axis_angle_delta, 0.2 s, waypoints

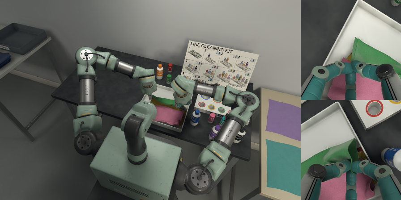R 492 -75 107, 37 -7 -93, -82 -50 -28, 1, tips 0 -8 145, 5 5 144, -9 6 144. L 497 126 106, 37 6 -93, 79 -54 28, 0, tips 0 8 144, 2 -3 143, -9 -6 144. Base. Camera -223 -133 946, 61 22 -76, 34 -94 0

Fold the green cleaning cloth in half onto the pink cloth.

right position: -1.2 0.0 -0.6; rotation: 0.06 1.00 0.00 1.5; gripper: 0.0; thumb: 0.0 1.1 -0.6; index: -1.4 -1.0 -1.0; middle: 1.3 -0.8 -0.8
left position: -1.3 0.0 -0.7; rotation: 0.07 1.00 -0.03 1.1; gripper: 0.0; thumb: 0.0 -1.1 -0.6; index: -1.1 0.8 -0.8; middle: 1.3 0.7 -0.8
